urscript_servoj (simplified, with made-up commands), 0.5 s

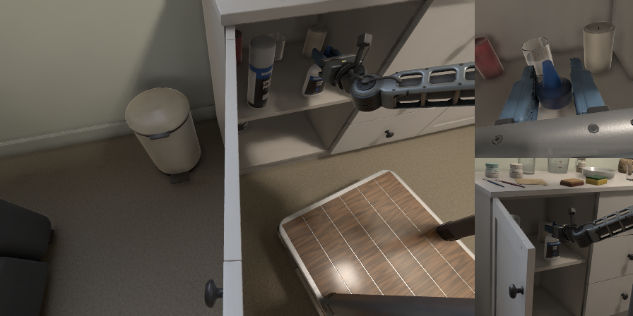R joints -57 -26 18 84 -98 -48 -57, 694 5 150, 97 -17 -14, -17 -98 0, 37. Torso joints 309. Camera 241 504 554, 47 -22 -85, -43 -90 -1
servoj([-0.9864, -0.4462, 0.3077, 1.4747, -1.7119, -0.8440, -1.0006])
rq_move(153)
set_torso([0.309])

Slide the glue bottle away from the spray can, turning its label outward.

servoj([-0.9684, -0.4193, 0.2925, 1.4321, -1.7087, -0.8918, -0.9858])
rq_move(45)
